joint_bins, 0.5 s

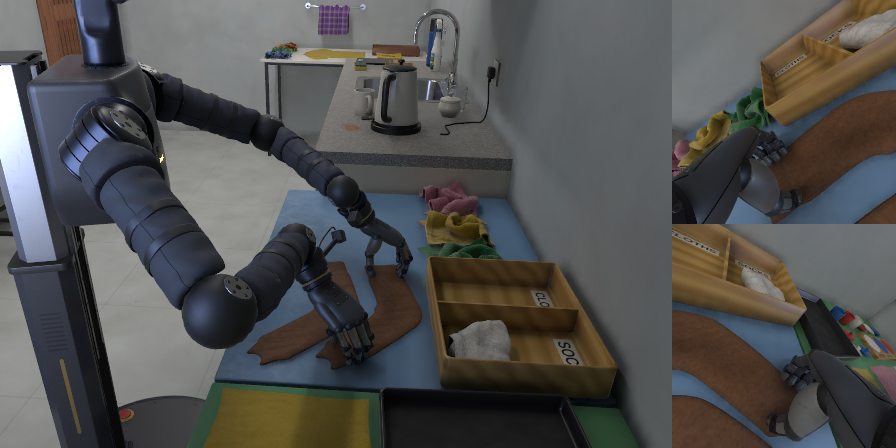R joints 46 55 -78 121 22 -97 120, 449 -276 16, 6 4 -100, 61 -79 0, 49, tips 15 15 124, 21 79 125, 4 79 125, -13 80 122, -28 82 109. L joints 66 14 -90 79 34 -59 71, 602 -33 17, -1 -7 -100, -99 17 -1, 50, tips 15 -14 125, 21 -79 125, 4 -79 126, -12 -79 122, -28 -81 109. Torso joints 685. Base. Camera 231 -1079 670, 21 88 -43, 98 -22 2

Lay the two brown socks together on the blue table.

127 127 128 126 127 129 128 89 128 132 128 128 122 128 128 123 128 128 122 128 128 123 128 127 127 128 126 128 129 128 79 128 123 128 128 134 128 128 134 128 128 134 128 128 133 128 128 128 128 128
